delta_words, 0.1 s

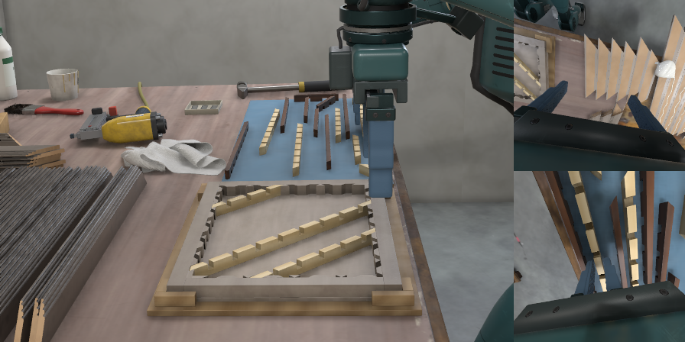R 222 485 1874, 0 100 0, -100 0 7, 18. L 106 250 791, 0 100 1, -8 1 -100, 110. Base. Camera 516, -1 30 95, 100 4 0

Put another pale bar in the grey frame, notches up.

R down 5 tipaway 0 B500500500
